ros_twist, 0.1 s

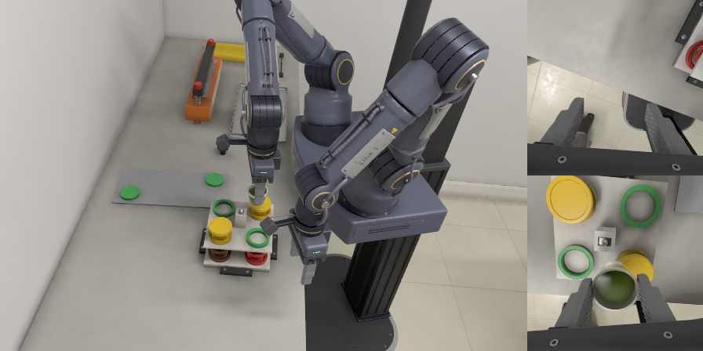R 334 113 183, 0 0 -100, -11 -99 0, 47. L 290 331 160, 0 0 -100, 1 -100 0, 66. Base. Camera 587 934 962, -23 -73 -65, -97 24 8

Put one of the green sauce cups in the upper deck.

right_twist: {linear: {x: 0.014, y: 0.197, z: -0.074}, angular: {x: 0.02, y: 0.01, z: -0.12}}
right_gripper: {position: 0.045}
left_twist: {linear: {x: -0.005, y: 0.056, z: 0.010}, angular: {x: 0.00, y: 0.00, z: 0.00}}
left_gripper: {position: 0.066}
cmd_vel: {linear: {x: 0.000, y: 0.000}, angular: {z: 0.00}}
